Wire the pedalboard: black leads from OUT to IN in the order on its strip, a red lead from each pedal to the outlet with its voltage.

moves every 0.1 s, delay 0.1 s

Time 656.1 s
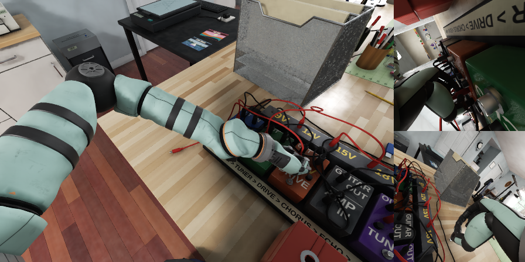C551 R602571277489596524506477597000t514534590i516544591m506537557e615530171 L554602304573544551444497583000t514468590i515450593m505462552e444551314 E516538

Lt500501500i500499500
Lt500502500i500498500
Lt500502500i500498499
Lt500506500i499495499m500500502
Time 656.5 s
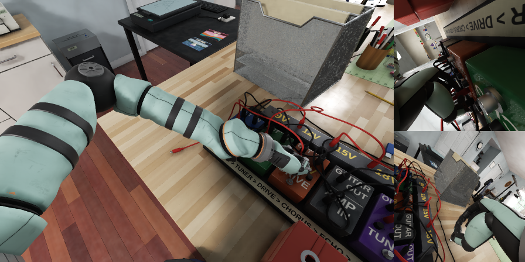C551 R602571278489596524506477597000t514534590i516544591m506537557e616530171 L554602304573544551444497583003t513470590i515447593m505462552e444551314 E516538

Lt500507501i499494499m500501505
Lt501506500i500497499
Li500500499m500500505
L498498499m500500505
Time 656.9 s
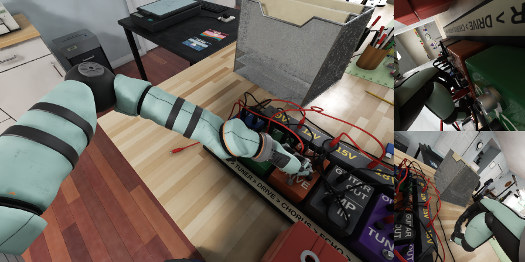C551 R602571277489596524506477597000t514534590i516544591m506537557e616530171 L554602304573544551444497583011t514477590i514442592m505463557e444551314 E516538

L497496498m500500505
L495494497
L492489495
L490482493
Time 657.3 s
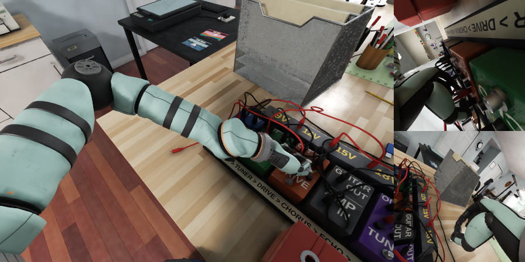C551 R602571277489596524506477597000t514534590i516544591m506537557e616530171 L553601303573545551444497583012t514477590i514443591m505463562e443550314 E516538

L492474494
L494468495
L493465495
L490465493
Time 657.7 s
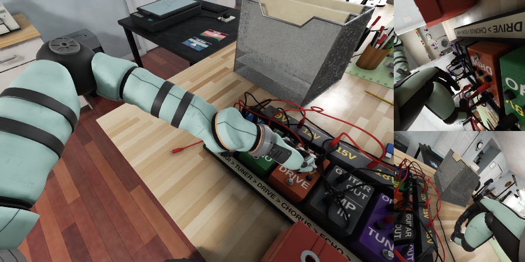C551 R602571277489596524506477597000t514534590i516544591m506537557e616530171 L550589301573544552444497583012t514477590i514443591m505463562e440540314 E516538

L485469489
L481475487
L483483489
L489490492
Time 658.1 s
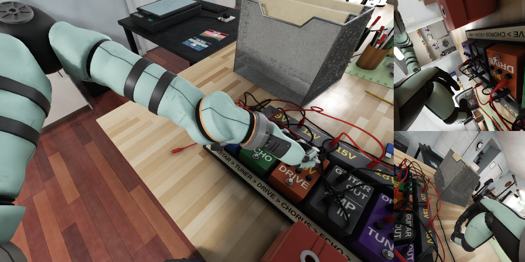C551 R602571278489596524506477597000t514534590i516544591m506537557e616530171 L543577297573544552444497583012t514477590i514443591m505463562e435527312 E516538

L494495495
hold
hold
hold
R495497501498500501500m500500501 L494496501500502500500
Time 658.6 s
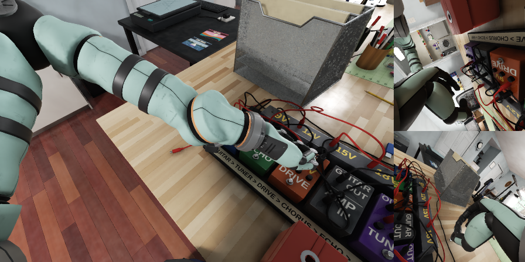C551 R602571278489596524506477597000t514534590i516544591m506537557e616530171 L541576295573544551444497583012t514477590i514443591m505463562e432525311 E516538

R489496504496499503500t500498500i500502500 L488493503500505500500
R481495508492498506500t500492502i499508501m500499503 L480489506500509500500
R474494512488497509500t500489502i499512501m499500504 L472486509500513500500
R466493517484497511500t500490501i499510500m499500504 L464482512500516500500
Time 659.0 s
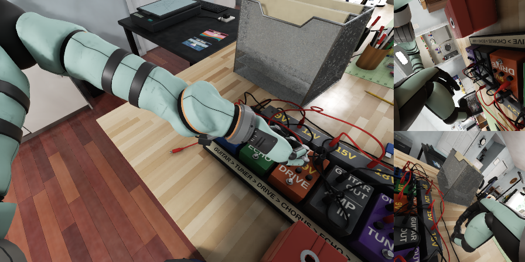C551 R596570280481597514506486599000t514530591i515548592m506537559e619527181 L535573297578545544453497588012t514477590i514443591m505463562e422523308 E516538

R459493519483497513500 L458480513500517500500
R456494520483496513500t500498499m500500502 L454480514500517500500
R456496520484496513500e502488556 L453480514500516500500
R455498520487497512500 L452481515500514500500
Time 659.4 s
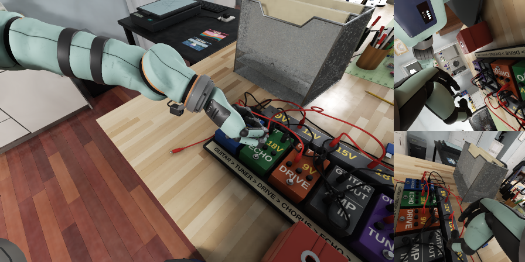C551 R578568288463592488500513599011t514522591i515556591m505537562e623523204 L517565302587544523476497597012t514477590i514443591m505463562e405521300 E516538

R455500519489497511500 L452482514500512500500
R455503519490497511500 L451484514500509500500
R455504519492497510500 L451485514500507500500
R455507519495497508500 L450487514
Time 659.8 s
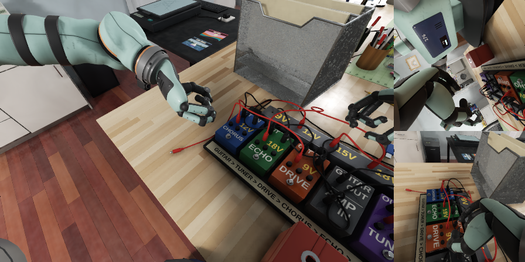C551 R561568295451582472493529596011t514523591i515556591m505537563e621520221 L499558308589544510490497599012t514477590i514443591m505463562e395522294 E516538

R455508519497497507500e484502544 L450488514
R455510518499498507500e483503540 L451490513500499500500
R456512518501498506500 L451492513500497501500
R456514518503497505500 L451494513500493501500
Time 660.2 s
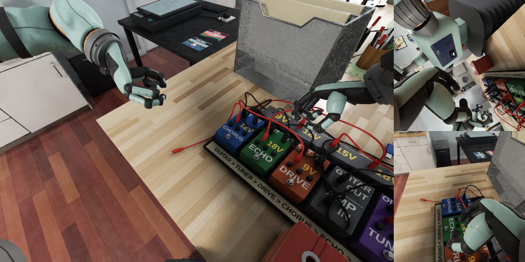C551 R541572304443574464485534593011t514523591i515556591m505537563e614521240 L477554314590544508492497600012t514477590i514443591m505463562e385523284 E516538

R455515518504497503500 L451495512500490500500
R455516518506498502500 L451496512500488500500
R456518518508498501500e471508533 L452498512500486500500
R457520517510497500500e466505532 L453500511500483501500
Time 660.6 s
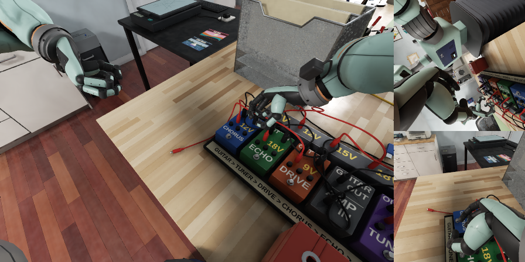C551 R520579312442573464479529593011t514523591i515556591m505537563e604525256 L455552320587544521478497598012t514477590i514443591m505463562e376525272 E516538

R457521517512497499500 L456501510500482501500
R459523516513497498500 L463502508500483500500
R461523515514496497500 L470501507500485500500
R467524513513497497500 L480501504500489501500
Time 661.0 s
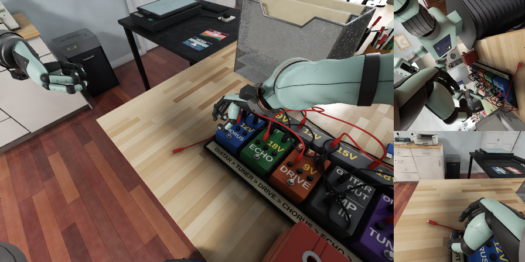C551 R499591322446580474473513595011t514523591i515556591m505537563e583526272 L434553327578544545451497587012t514477590i514443591m505463562e370527258 E516538

R474524510511498497500 L489500502500493501500
R483522507509498498500 L496499500
R490518504506499499500 L500498499
R497513502
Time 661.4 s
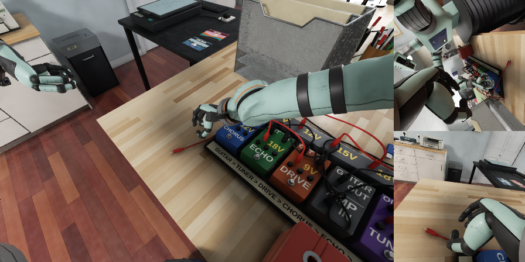C551 R489602326450585483470501595011t514523591i515556591m505537563e574532277 L429554328573544551444497583012t514477590i514443591m505463562e370527255 E516538

R500508499
R501503498501500500500
hold
hold
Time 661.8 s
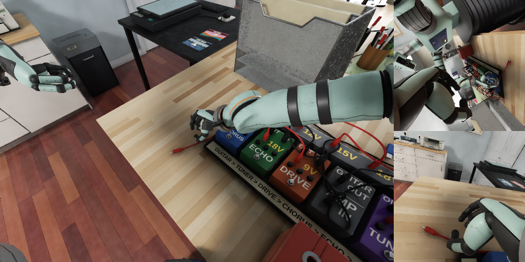C551 R488605327450585484470500595011t514523591i515556591m505537563e574535278 L429554328573545551444497583012t514477590i514443591m505463562e369527255 E516538

hold
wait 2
L502498498
R502499497 L503498498
hold
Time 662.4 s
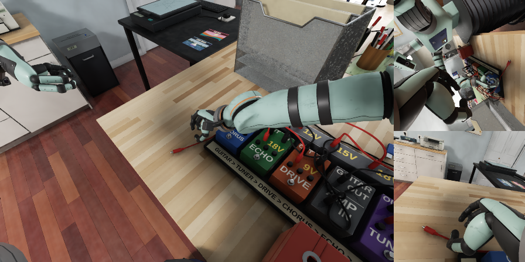C551 R488605327450585484470500595011t514523591i515556591m505537563e574535278 L429554328573545551444497583012t514477590i514443591m505463562e369527255 E516538

hold
hold
R497501497
R493505496
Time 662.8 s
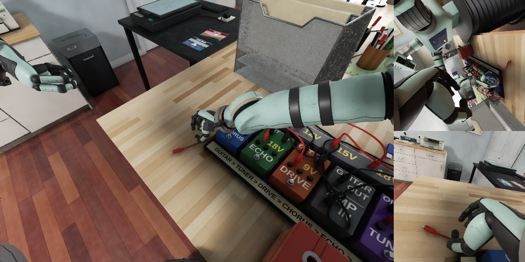C551 R488605327450585484470500595011t514523591i515556591m505537563e575535278 L429554328573545551444497583012t514477590i514443591m505463562e369527255 E516538

R487510495
R482514494
R480517493500501500500
R480518492
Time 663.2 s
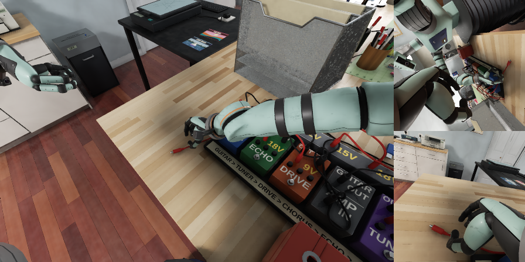C551 R481611325450585484470500595011t514523591i515556591m505537563e572542279 L429554328573545551444497583012t514477590i514443591m505463562e369527255 E516538

R484517493
R489515495e488516502
R494512497
R497511498
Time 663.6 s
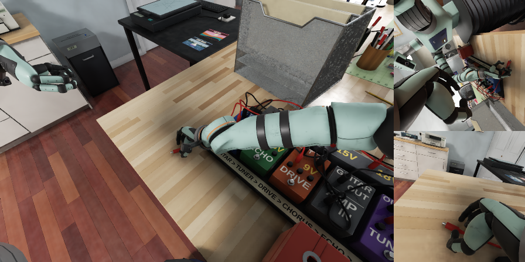C551 R475619323450585484471500596011t514523591i515556591m505537563e567551280 L430554328573545551444497583012t514477590i514443591m505463562e369527255 E516538

R499508498
R500504498
hold
Ri499501500
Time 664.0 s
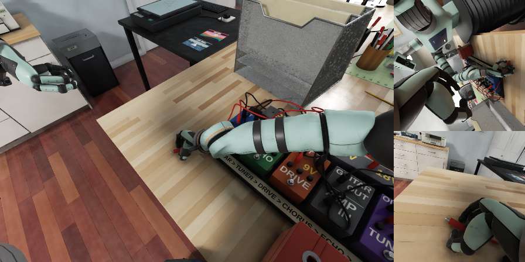C551 R474622323450585485471500596011t515523590i515556591m505537563e566555281 L430554328573545551444497583012t514477590i514443591m505463562e369527256 E516538

Rt500502501i500498501
Rt500504501i500496501
hold
Rt499504500i500495500
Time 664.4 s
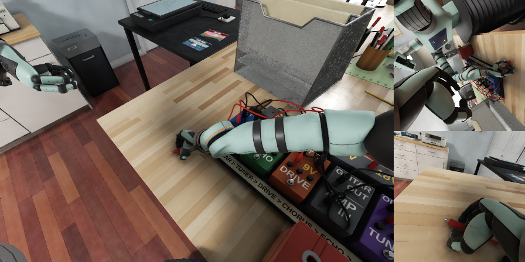C551 R474622323450585485471500596008t515525591i515554592m505537563e566555281 L430554328573545551444497583012t514477590i514443591m505463562e369527256 E516538

Ri500495500
Rt499502500i500495500
Rt499502500i500495500
Rt499499499i500499499
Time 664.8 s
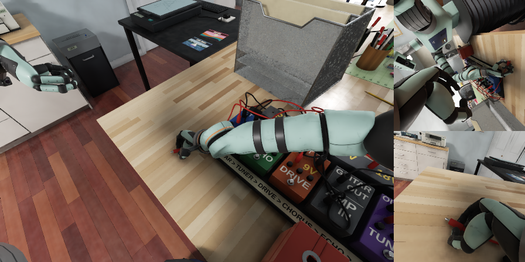C551 R474622323450585485471500596003t515527591i515550592m505537563e566555281 L430554328573545551444497583012t514477590i514443591m505463562e369527256 E516538

Rt500503497i501496497m500500498
Rt500508496i501492496m500500497
Rt500509496i501492496
R501497498t501509497i502492497m500500497
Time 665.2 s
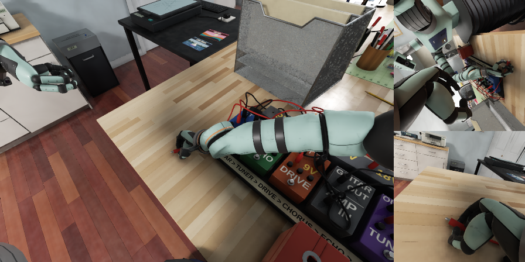C551 R474622323450585485471500596001t515528589i516547590m505537560e566555281 L430554328573545551444497583012t514477590i514443591m505463562e370527256 E516538

R501493498t501509496i502491496
R500483499t500508497i501492497m500500497
R500474499t500504499i499495498
R500464498t500503499i499496498m500500497
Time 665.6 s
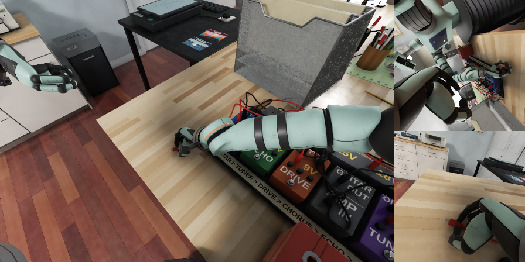C551 R474616323450585485471500596001t515528590i515548591m505537557e566550281 L430554328573545551444497583012t514477590i514443591m505463562e369527255 E516538

R501457498t501503499e499461499
R501453498i501496498m500500498
R501451499m500500498
R500452499500500500500
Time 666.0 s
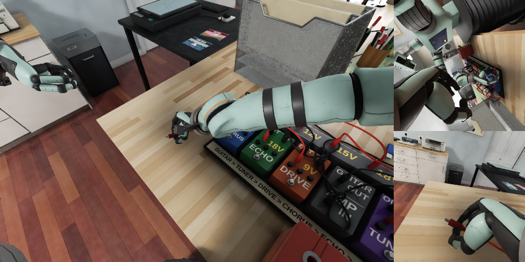C551 R474596323450585485471500596002t515528590i516548592m505537554e567532279 L430554328573545551444497583012t514477590i514443591m505463562e369527255 E516538

R500456498
R501466498
R501478498
R501488499
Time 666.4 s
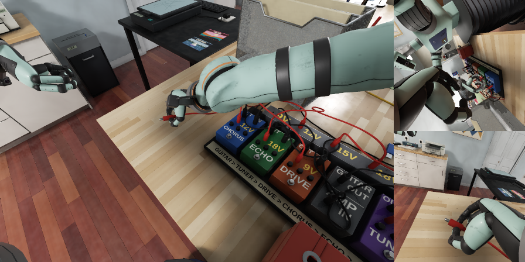C551 R474583323450585485471500596002t515528590i516548592m505537553e567522276 L430554328573545551444497583012t514477590i514443591m505463562e370527255 E516538

hold
R500499498
hold
hold
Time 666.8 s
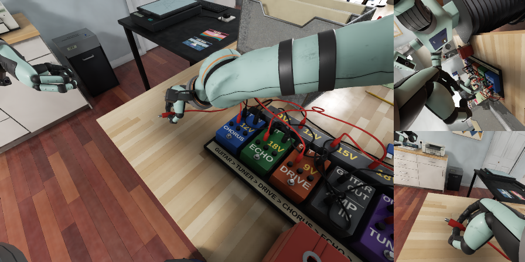C551 R474581323450585485471500596002t515528590i516548592m505537553e567520276 L430554328573545551444497583012t514477590i514443591m505463562e369527255 E516538

R503497499503498500500
R505495499505496500500
R507493500509494500500
R510491501513491500500
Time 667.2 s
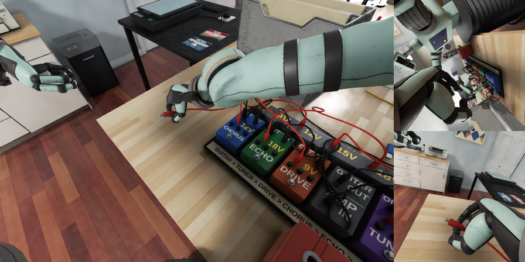C551 R475580323451586487467495594002t515528590i516548592m505537553e568521275 L430554328573545551444497583012t514477590i514443591m505463562e370527255 E516538

R514489501517487500500e519504496
R516487502520485500500e521505495
R517487502521485500500e520506495
R517487502521485500500e520506494
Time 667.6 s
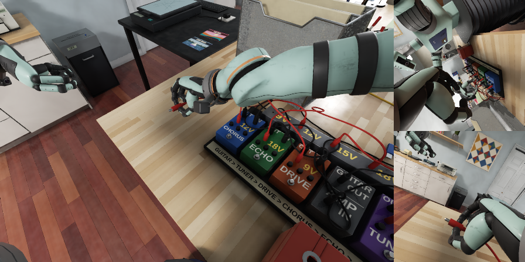C551 R481575325452588502449471581002t515528590i516548592m505537553e576522274 L430554328573545551444497583012t514477590i514443591m505463562e369527255 E516538

R517487502521485500500 Le500502503
R518489503521485500500t501505498m500501499
R519490503521485499500t501504499
R520489503522486499500t501505498i500495497
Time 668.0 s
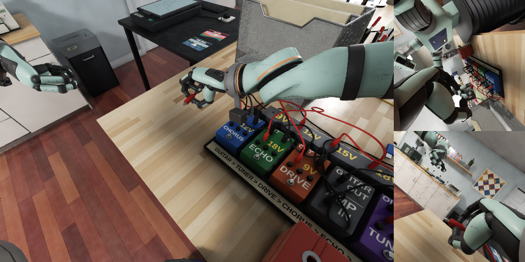C551 R489571327451585519433449554002t515528590i516548592m505537553e585525270 L429554328573545551444497583012t514477590i514443591m505463562e369528256 E516538

R520490503522486499500t501504499i500496498
R521491504522486499500t501505498
R522491504522486499500t501504499
R523493505522487498500
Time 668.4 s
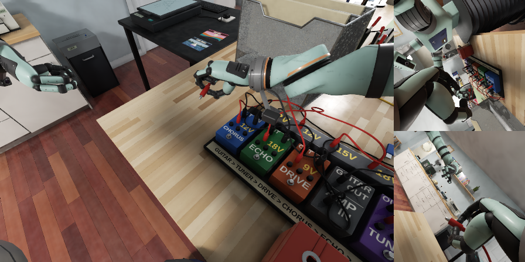C551 R498567330446576536424438518002t516528590i515548591m505538552e592525267 L429554328573545551444497583012t514477590i514443591m505463562e369528256 E516538

R524494505522487498500t500506498i501495497
R525494506522487498500t500505498i501496497
R526496506522488497500t500506498i501495497
R528498507522489496500t500507497i501494497
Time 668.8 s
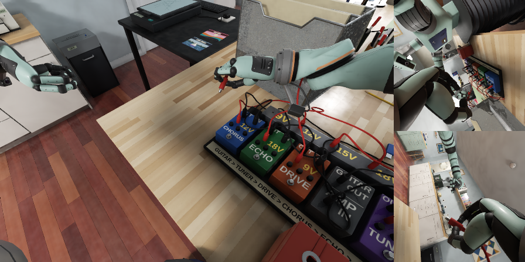C551 R508564333440564549422441481002t516528590i515548591m505538552e597528264 L429554328573545551444497583012t514477590i514443591m505463562e369528255 E516538

R531499508522489495500t500506497i501495497
R533501508522488494500t500504498i501496498
R535505509521489493500
R538509511520490492500t500505498i501495497
